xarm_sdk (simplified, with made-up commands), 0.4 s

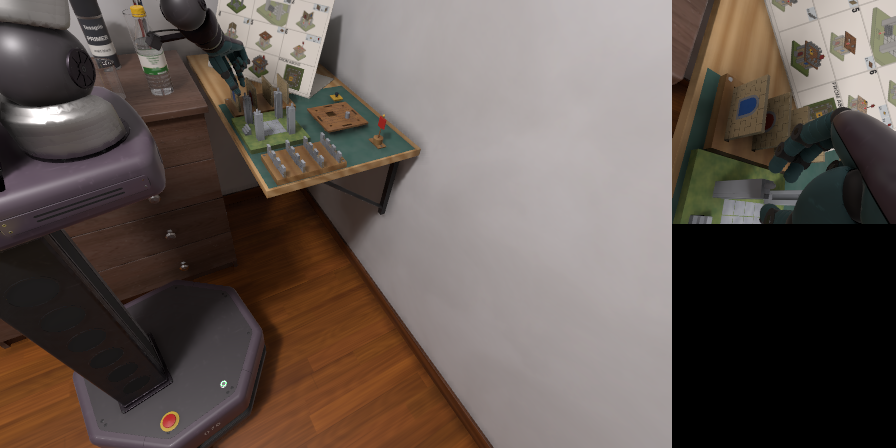R 421 202 913, 30 -19 -93, 55 84 1, 25, tips 15 27 124, 24 67 125, 6 68 125, -10 40 66, -21 39 59. Base. Camera 68 -573 1293, 48 49 -73, 77 -63 9
arm.set_servo_cartesian([421.2, 201.8, 912.7, 179.5, 21.0, 146.5])
arm.set_gripper_position(225)
arm.move_thumb(14.9, 26.8, 124.4)
arm.move_index(24.1, 67.0, 125.2)
arm.move_middle(6.0, 67.5, 125.2)
arm.move_ring(-9.6, 40.3, 66.0)
arm.move_little(-21.4, 39.2, 59.3)
base.move(0.0, 0.0, 0.0)

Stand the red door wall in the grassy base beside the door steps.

arm.set_servo_cartesian([442.7, 225.0, 915.9, 179.7, 11.6, 129.2])
arm.set_gripper_position(176)
arm.move_thumb(15.4, 30.6, 123.5)
arm.move_index(23.1, 64.1, 124.7)
arm.move_middle(6.1, 65.5, 124.7)
arm.move_ring(-9.6, 40.3, 65.0)
arm.move_little(-21.2, 39.2, 59.5)
base.move(-0.1, -0.1, 0.0)
